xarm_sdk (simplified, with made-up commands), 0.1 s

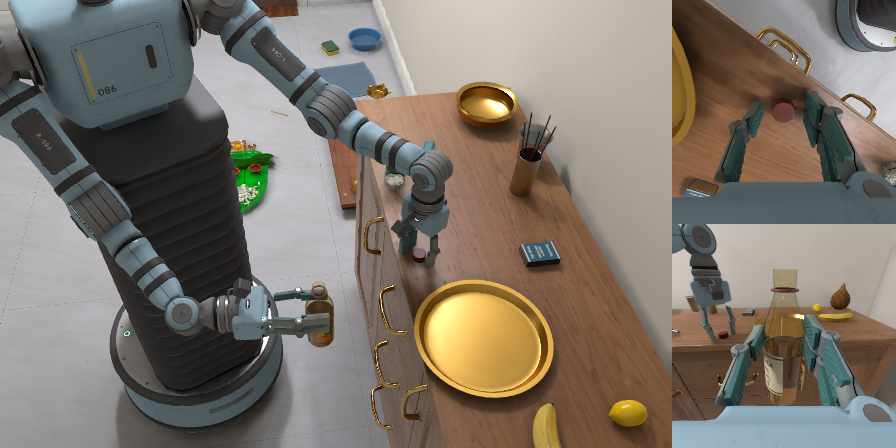R 557 120 118, 47 88 0, 88 -47 0, 47. L 485 406 21, 0 0 -100, -98 -18 0, 51. Camera 1111 -182 1022, -58 35 -74, 52 85 0
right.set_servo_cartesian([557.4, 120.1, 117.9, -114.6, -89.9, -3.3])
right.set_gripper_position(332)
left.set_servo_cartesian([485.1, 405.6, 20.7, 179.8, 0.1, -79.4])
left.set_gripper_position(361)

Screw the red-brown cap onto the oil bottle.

right.set_servo_cartesian([557.1, 120.1, 118.3, -75.8, -89.9, -42.0])
right.set_gripper_position(292)
left.set_servo_cartesian([484.9, 406.2, 20.9, 179.9, 0.1, -79.4])
